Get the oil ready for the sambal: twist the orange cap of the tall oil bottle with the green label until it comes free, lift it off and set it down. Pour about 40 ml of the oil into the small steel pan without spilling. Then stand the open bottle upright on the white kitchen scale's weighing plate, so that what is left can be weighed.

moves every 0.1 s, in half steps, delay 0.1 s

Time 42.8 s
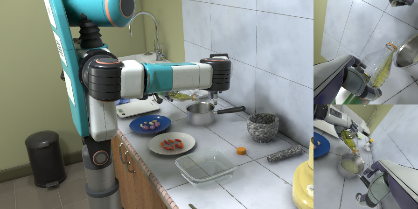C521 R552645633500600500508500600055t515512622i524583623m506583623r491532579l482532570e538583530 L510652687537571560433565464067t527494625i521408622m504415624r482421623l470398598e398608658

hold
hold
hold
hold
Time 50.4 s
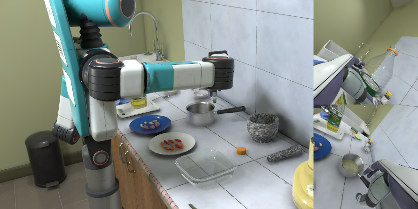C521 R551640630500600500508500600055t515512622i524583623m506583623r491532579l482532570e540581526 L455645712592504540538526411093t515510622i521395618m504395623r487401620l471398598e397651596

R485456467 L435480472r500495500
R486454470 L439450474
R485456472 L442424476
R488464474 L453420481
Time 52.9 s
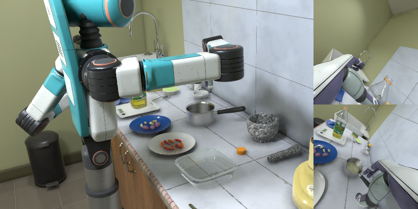C521 R545625619500600500508500600055t515512622i524583623m506583623r491532579l482532570e545570513 L433622702591503540538526411093t515510622i521396619m504395623r487394620l471398598e367634588

L503500499
hold
hold
L500498500
hold
L496498500
L496500500
done
